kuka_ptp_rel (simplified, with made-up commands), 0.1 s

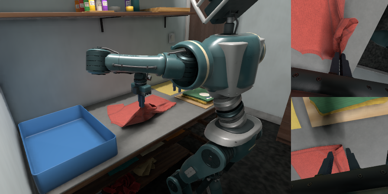R joints 70 38 -81 104 -106 91 -33, 437 -146 110, -1 -1 -100, -99 -12 1, 34. L joints 105 61 -119 130 -95 73 -15, 341 231 147, 1 0 -100, -99 -12 0, 4. Torso joints 415. Base. Camera -380 723 570, 74 -54 -40, -60 -80 -4

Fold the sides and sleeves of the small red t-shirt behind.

L: PTP_REL {A1 -0.48, A2 0.27, A3 -0.32, A4 0.69, A5 -0.94, A6 -0.27, A7 0.63}
L: GRIP(6.4)
